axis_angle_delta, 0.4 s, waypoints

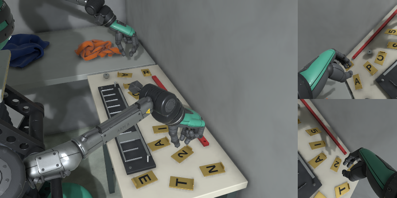R 485 -247 86, 0 0 -100, 92 38 0, 13, tips 15 32 124, 24 60 126, 6 60 125, -10 40 66, -21 39 60. L 468 255 127, 3 -1 -100, -97 24 -4, 13, tips 15 -32 124, 24 -60 126, 6 -60 125, -10 -40 66, -21 -39 60. Camera 228 -741 608, 26 78 -57, 95 -32 0

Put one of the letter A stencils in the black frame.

right position: 4.3 3.7 -3.8; rotation: 0.10 -0.32 0.94 1.7; gripper: 1.1; thumb: 0.0 0.1 0.0; index: 0.0 0.1 0.0; middle: 0.0 0.0 0.0; ring: 0.0 0.1 0.0; little: 0.1 0.0 0.0
left position: -3.5 4.8 -7.4; rotation: -0.09 -0.20 -0.97 7.9; gripper: 1.2; thumb: 0.0 -0.1 0.0; index: 0.0 0.0 0.0; middle: 0.1 0.0 0.0; ring: -0.1 0.0 0.0; little: 0.1 0.0 0.0
